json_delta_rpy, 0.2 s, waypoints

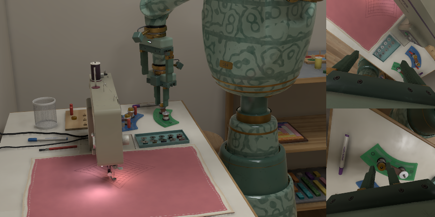R 198 -288 51, 0 -1 -100, -17 99 -1, 29. L 409 -43 252, 0 0 -100, 0 -100 0, 110. Base. Camera 1397 1222 696, -59 -74 -33, -78 63 -2

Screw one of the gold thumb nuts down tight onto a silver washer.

{"right": {"position": {"x": -2.2, "y": 3.2, "z": 0.2}, "rotation": {"roll": 0.0, "pitch": 0.0, "yaw": 0.1}, "grip": 0.00}, "left": {"position": {"x": 0.1, "y": 0.0, "z": -0.1}}, "base": {"forward": 0.0, "left": -0.1, "turn_left": 0.0}}
